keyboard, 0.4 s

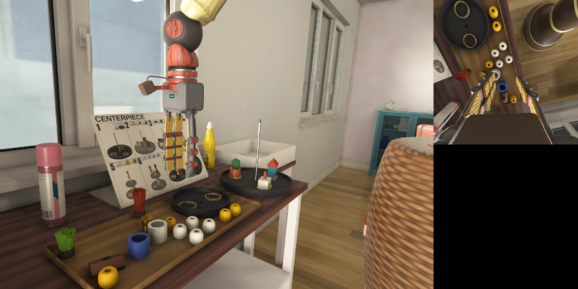R -71 158 572, 1 100 0, 65 -1 -76, 54. Base. Camera 361, 1 19 98, 100 -4 0

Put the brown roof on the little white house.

> a70 f39 s51 e4
